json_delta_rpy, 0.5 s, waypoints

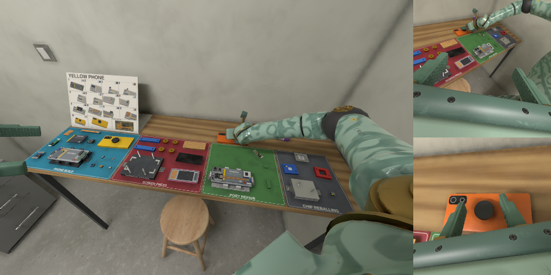R 591 -470 42, 69 -33 -65, -43 -90 0, 56. L 453 142 372, 1 -92 -39, -99 -5 9, 110. Base. Camera 125 -42 568, 65 -37 -67, -50 -87 0

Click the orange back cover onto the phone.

{"right": {"position": {"x": 2.4, "y": -0.6, "z": -16.9}, "rotation": {"roll": 0.1, "pitch": -0.1, "yaw": -0.2}, "grip": 0.46}, "left": {"position": {"x": 0.3, "y": 0.0, "z": -0.2}, "rotation": {"roll": -0.2, "pitch": 0.0, "yaw": 0.1}}, "base": {"forward": 0.1, "left": -0.2, "turn_left": 0.0}}
